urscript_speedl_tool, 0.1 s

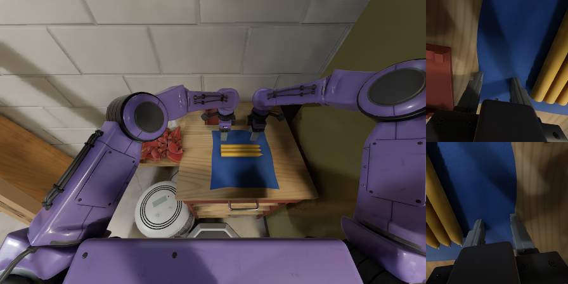R 195 548 440, 0 100 0, 0 0 100, 45. L 51 548 441, 0 100 0, -1 0 -100, 48. Base. Head 0 54. Camera 1411, 0 81 58, 100 0 0

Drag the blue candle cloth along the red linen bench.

speedl(in_tool([0.000, -0.013, 0.005, 0.00, 0.00, 0.00]), a=5) # right
rq_move(152) # right
speedl(in_tool([0.001, 0.011, 0.002, 0.00, 0.00, 0.00]), a=5) # left
rq_move(152) # left
set_base([0.000, 0.000, 0.00])
set_head([0.00, 0.00])
